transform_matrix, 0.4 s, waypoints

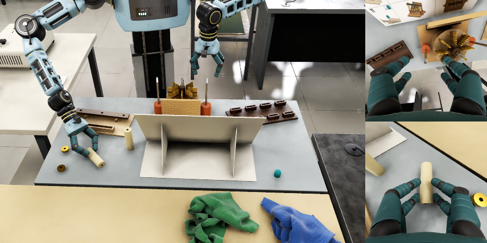R 504 -326 833, 65 39 -66, 51 -86 0, 18, tips 18 -17 131, 19 17 131, -19 20 132, -19 -20 132. L 404 152 1062, 0 0 -100, -42 -91 0, 63, tips 19 40 131, 19 -40 131, -19 -40 131, -19 40 131. Base. Camera 1461 -152 1754, -74 15 -65, 20 98 -1
right matrix: 0.565 0.512 0.647 0.504 0.335 -0.859 0.387 -0.326 0.754 -0.001 -0.657 0.833; gripper: 0.018; thumb: 0.018 -0.017 0.131; index: 0.019 0.017 0.131; middle: -0.019 0.020 0.132; ring: -0.019 -0.020 0.132
left matrix: 0.906 -0.424 0.000 0.404 -0.424 -0.906 -0.001 0.152 0.000 0.001 -1.000 1.062; gripper: 0.063; thumb: 0.019 0.040 0.131; index: 0.019 -0.040 0.131; middle: -0.019 -0.040 0.131; ring: -0.019 0.040 0.131
base: 0.000 0.000 0.000

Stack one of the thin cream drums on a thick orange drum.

right matrix: 0.595 0.490 0.638 0.503 0.333 -0.872 0.359 -0.323 0.732 -0.001 -0.682 0.848; index: 0.019 0.017 0.132; middle: -0.019 0.011 0.129; ring: -0.019 -0.011 0.129
